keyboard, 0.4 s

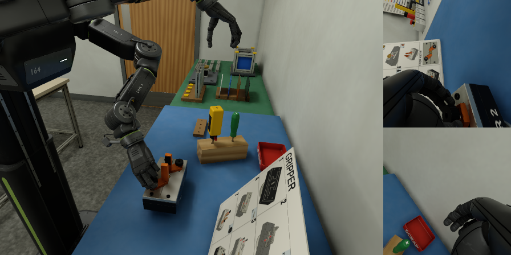R 97 130 727, 2 100 -1, 99 -1 13, 58, tips 12 4 105, 18 74 106, 3 75 106, -11 75 102, -23 77 91. L -102 461 469, 44 89 11, -23 -1 97, 21, tips 14 -24 104, 19 -57 105, 5 -58 105, -8 -34 53, -18 -33 48. Base. Camera 570, 1 51 86, 100 -3 0

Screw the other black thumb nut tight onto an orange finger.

L> d1 w1 e23 x16 thumb 0 -2 -1 index 0 1 0 middle 0 3 -1 ring 0 0 -2 little 1 0 -3
